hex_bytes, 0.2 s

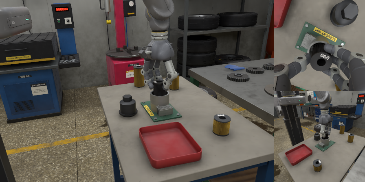R 78 309 833, 0 100 0, -64 0 77, 43, tips 0 -30 174, 30 19 175, 0 36 179, -30 17 175. Camera 429, -2 38 93, 100 5 0

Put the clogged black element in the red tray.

808803747800800800D158007E18138008008008007E27F580081B80E
